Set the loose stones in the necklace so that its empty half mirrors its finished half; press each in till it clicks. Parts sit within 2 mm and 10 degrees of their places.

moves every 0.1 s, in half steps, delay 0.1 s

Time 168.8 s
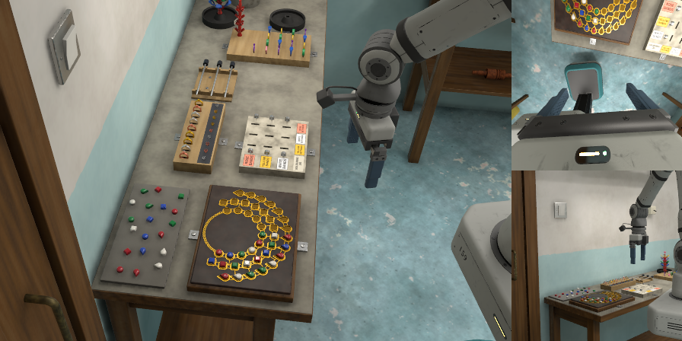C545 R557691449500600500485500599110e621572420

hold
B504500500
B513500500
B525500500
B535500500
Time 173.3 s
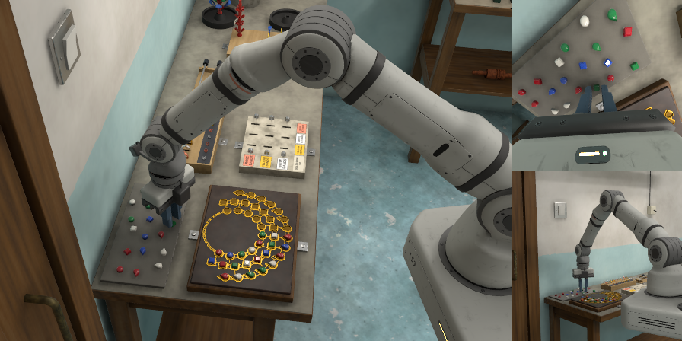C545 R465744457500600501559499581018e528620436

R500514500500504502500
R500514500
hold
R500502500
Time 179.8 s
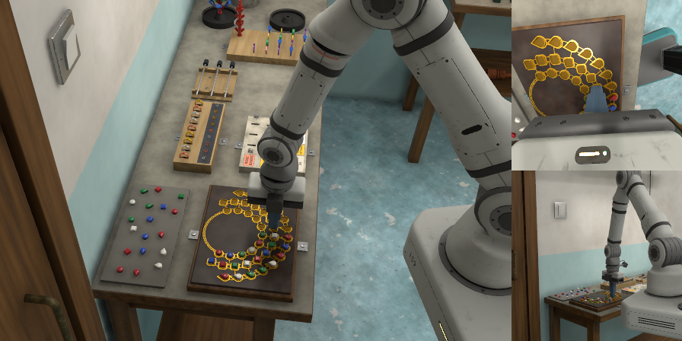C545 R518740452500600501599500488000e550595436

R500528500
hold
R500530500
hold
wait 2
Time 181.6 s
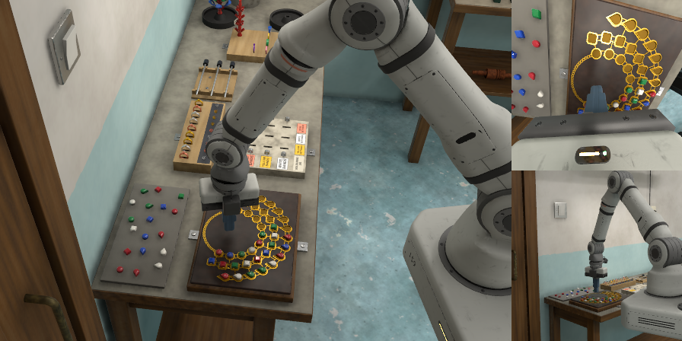C545 R489737447500600501597500523000e540602430

R388500477500462500500
R388500477500460502518
R388502477500460502500
R388508477500460500500
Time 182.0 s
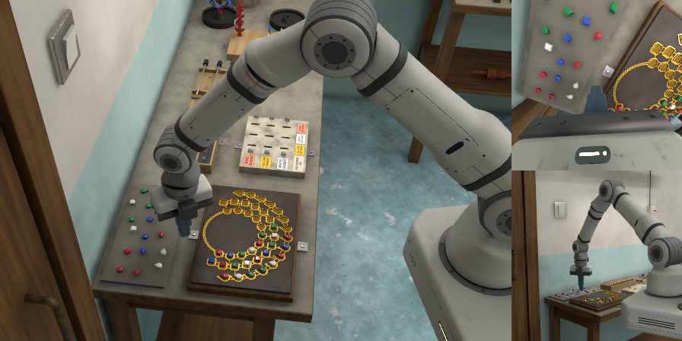C545 R470737443500600500589500545000e533609428

R388518479500462500500
R394524479500462502500
R419528483500472502500
R449526489500482502500
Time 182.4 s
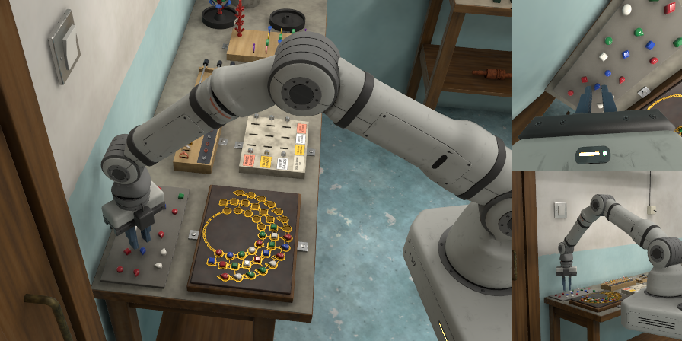C545 R448741439500600501574500567018e523625425

R478518495500492502500
R492506501
hold
hold
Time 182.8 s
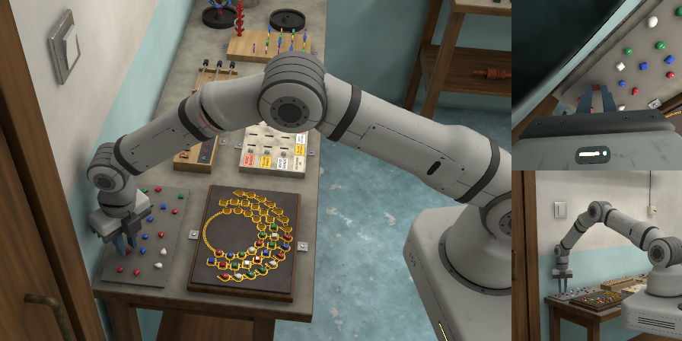C545 R443744438499600501570500571018e519632424

hold
R500508500500498500500
R500514500
R500514500500498500500
R498506500
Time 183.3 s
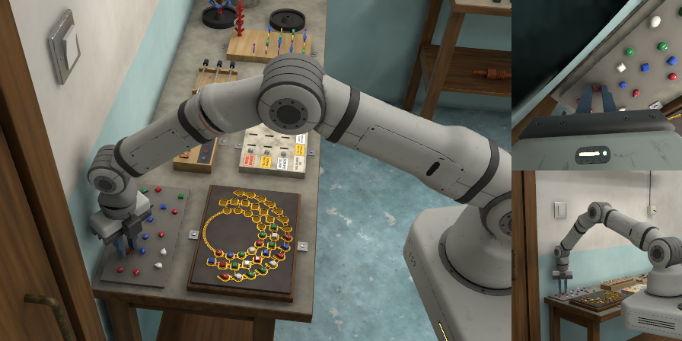C545 R443746438500600501570500572018e519633424

hold
R500500500
R500500500500500500482
hold
hold
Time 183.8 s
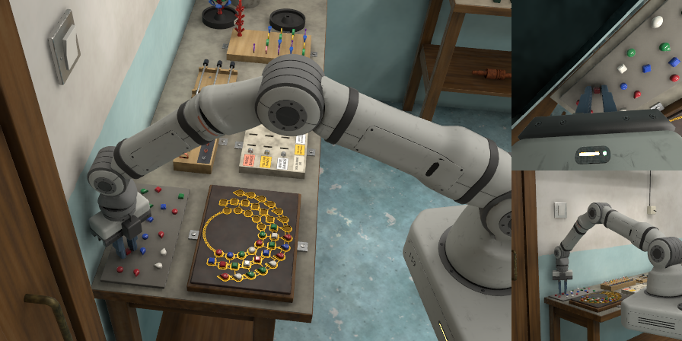C545 R443747438499600501569500572018e518634424

hold
hold
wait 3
R502486500
R504472502
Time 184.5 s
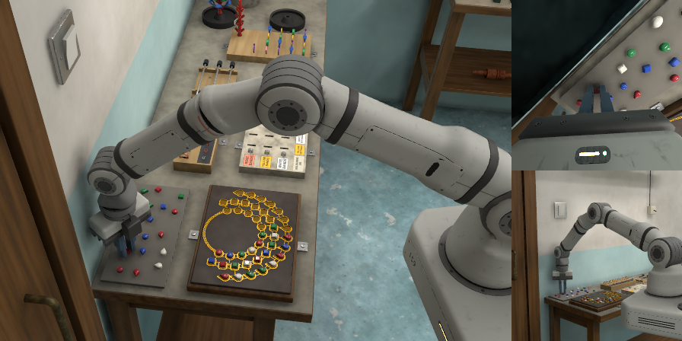C545 R443746438499600501569500572011e518634424

R512462507500496500500
R529466516500490500500
R554470535500480500500
R579476549500472498500
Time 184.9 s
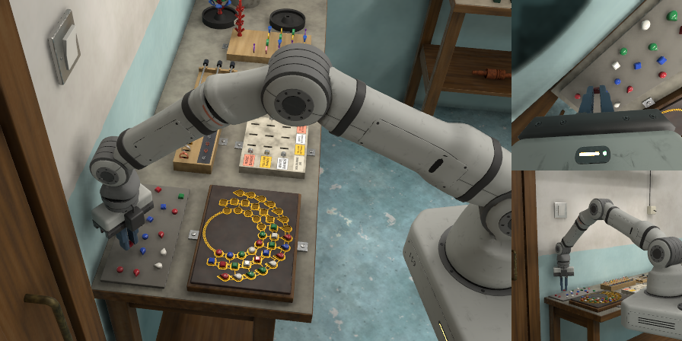C545 R445740440499600501567500574011e521628425

R594486558500470498500
R596494558500468498500
R596500558500468500500
R594500560500468500500
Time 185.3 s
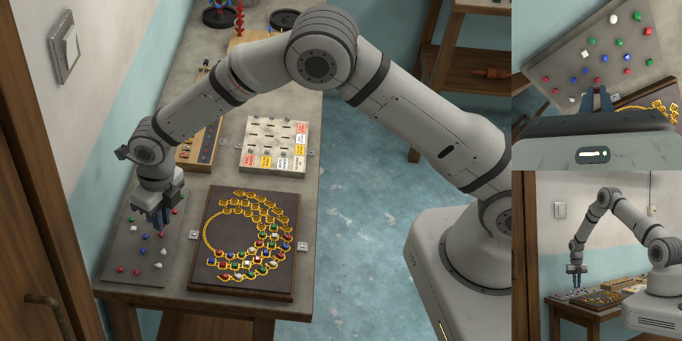C545 R465737451499600500548500588011e532613433

R594500560500468500500
R594498558502468498500
R596500558502468498500
R592500554500470498500
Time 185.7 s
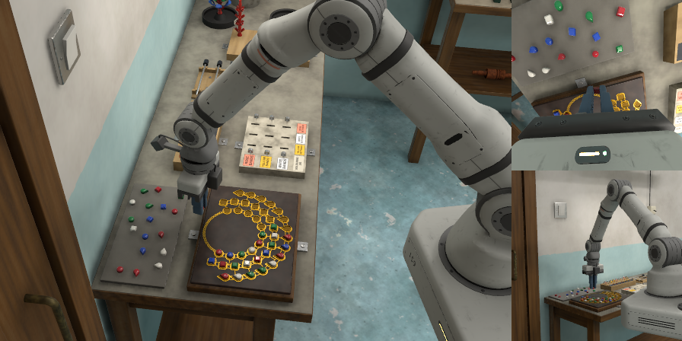C545 R482737461499600500530500595011e538607438

R569506544500476500500
R542512527500486500500
R519512511
R506506504500498500500
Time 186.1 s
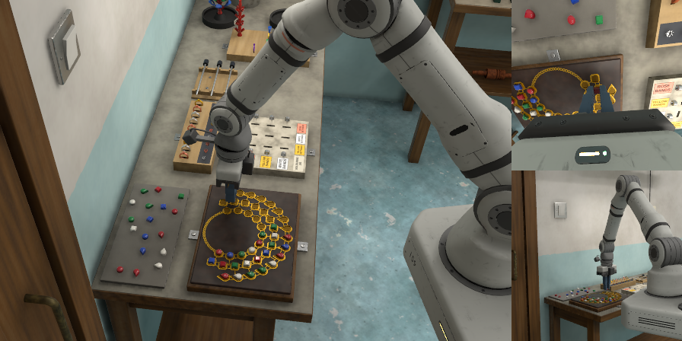C545 R497738470499600500514500599011e544603444

hold
hold
hold
R500508500
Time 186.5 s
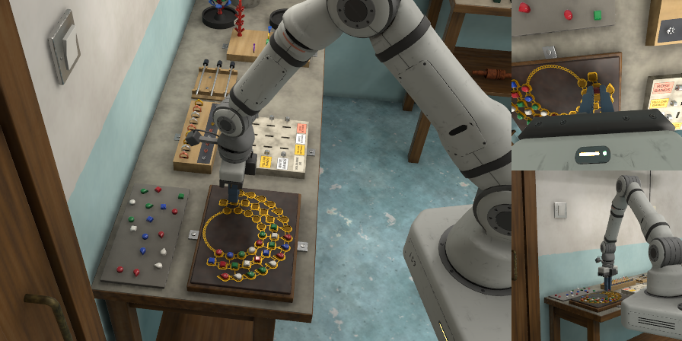C545 R497739470499600500513500599011e544604444

R500514500
R500518500502500498500
R500516500
R500514500500500500500
